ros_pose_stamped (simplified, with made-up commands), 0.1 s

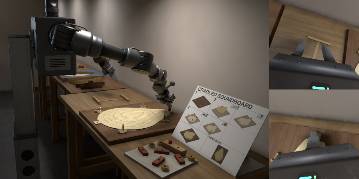R 741 -53 64, 56 29 -78, 45 -89 0, 0. L 529 401 155, 60 8 -79, 13 -99 0, 56. Base. Camera -123 -1448 593, 39 88 -26, 92 -39 4
right_pose: {position: {x: 0.7410, y: -0.0534, z: 0.0638}, orientation: {x: -0.917, y: -0.219, z: -0.325, w: 0.080}}
right_gripper: {position: 0.0000}
left_pose: {position: {x: 0.5289, y: 0.4012, z: 0.1554}, orientation: {x: -0.945, y: -0.064, z: -0.320, w: 0.020}}
left_gripper: {position: 0.0556}
base: {forward: 0.0000, left: 0.0000, turn_left: 0.000}

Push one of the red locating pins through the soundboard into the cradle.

right_pose: {position: {x: 0.7402, y: -0.0548, z: 0.0488}, orientation: {x: -0.920, y: -0.221, z: -0.315, w: 0.078}}
right_gripper: {position: 0.0001}
left_pose: {position: {x: 0.5315, y: 0.4009, z: 0.1544}, orientation: {x: -0.945, y: -0.064, z: -0.319, w: 0.020}}
